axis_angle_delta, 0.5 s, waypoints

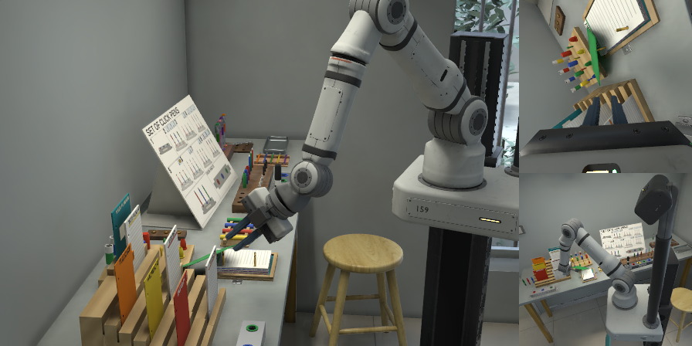R 520 -360 916, 16 -71 -68, 16 70 -69, 20. Base. Camera 1723 303 1531, -85 -43 -32, -45 89 0

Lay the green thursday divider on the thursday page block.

position: -4.3 -4.1 -5.1; rotation: -0.55 0.62 -0.56 24.3
base: 0.0 0.0 0.0
